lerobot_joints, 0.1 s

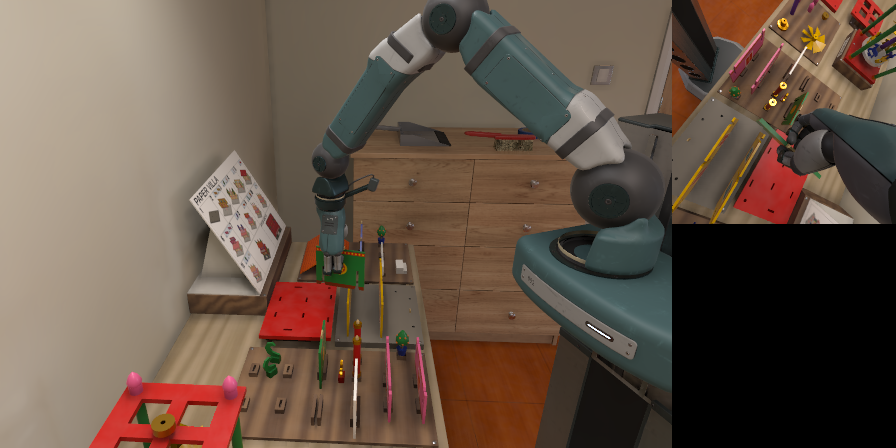R joints 55 44 100 35 -111, 316 -437 221, -33 -51 -79, 45 65 -61, 0, tips 19 57 116, 22 64 94, 5 67 98. Torso joints 785. Base. Camera 642 480 745, -30 -86 -42, -94 33 -1
{"j1.pos": 55.4, "j2.pos": 43.8, "j3.pos": 99.9, "j4.pos": 35.1, "j5.pos": -111.3, "grip.pos": 0, "thumb_x.pos": 19.1, "thumb_y.pos": 57.5, "thumb_z.pos": 115.6, "index_x.pos": 22.5, "index_y.pos": 64.1, "index_z.pos": 93.6, "middle_x.pos": 4.8, "middle_y.pos": 66.9, "middle_z.pos": 98.3, "t1.pos": 785.0, "forward.pos": 0.0, "left.pos": 0.0, "turn_left.pos": 0.0}

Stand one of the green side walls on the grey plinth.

{"j1.pos": 59.1, "j2.pos": 42.6, "j3.pos": 105.7, "j4.pos": 30.6, "j5.pos": -125.1, "grip.pos": 0, "thumb_x.pos": 20.8, "thumb_y.pos": 65.9, "thumb_z.pos": 110.0, "index_x.pos": 22.2, "index_y.pos": 63.3, "index_z.pos": 94.5, "middle_x.pos": 4.8, "middle_y.pos": 65.8, "middle_z.pos": 99.3, "t1.pos": 784.9, "forward.pos": 0.0, "left.pos": 0.0, "turn_left.pos": 0.0}
